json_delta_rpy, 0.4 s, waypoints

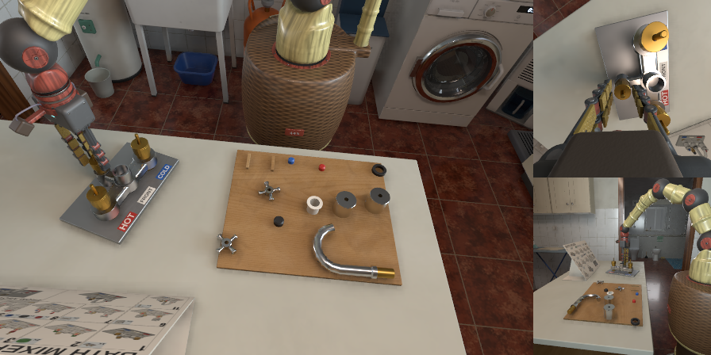R 491 -478 101, -1 2 -100, 46 89 1, 39. Camera 952 -96 686, -60 1 -80, -5 100 5

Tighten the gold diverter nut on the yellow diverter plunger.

{"arm": {"position": {"x": 0.1, "y": 0.7, "z": 0.0}, "rotation": {"roll": 0.2, "pitch": -0.6, "yaw": 47.6}}}
